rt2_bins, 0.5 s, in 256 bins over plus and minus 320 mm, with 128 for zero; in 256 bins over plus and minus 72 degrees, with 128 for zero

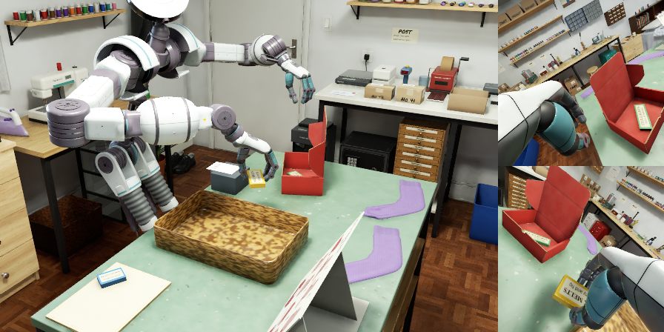R 615 -335 154, 2 2 -100, 90 44 2, 47, tips 22 22 153, 30 89 155, 6 89 155. L 636 200 276, 15 -13 -98, -96 24 -18, 20, tips 21 -38 153, 30 -78 154, 6 -79 154. Base. Camera 1056 -1731 843, -29 87 -41, 95 32 0

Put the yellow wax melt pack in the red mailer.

0 145 184 125 130 123 150 186 128 128 128 128 128 128 128 128 128 128 128 128 128 128 128 211 128 128 128 128 128 128 128 128 128 128 128 128
